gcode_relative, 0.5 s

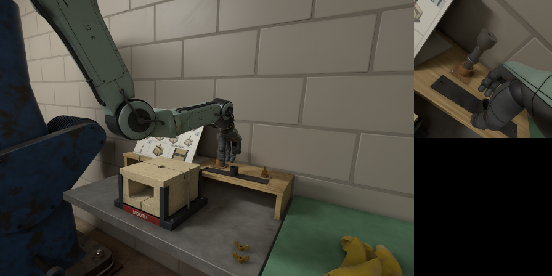R 714 57 970, 2 1 -100, 96 29 2, 52, tips 19 20 149, 31 91 151, 9 90 150, -13 48 80. Base. Camera 27 -512 1222, 69 70 -17, 72 -70 4

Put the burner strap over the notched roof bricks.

G91 G1 X23.8 Y-21.3 Z-8.0 A-0.2 B1.2 C0.3 S47.8
M100 (thumb) 0.0 1.3 0.0
M100 (index) 0.0 -0.8 -0.2
M100 (middle) -0.1 0.3 -0.8
M100 (ring) 0.0 0.0 0.6
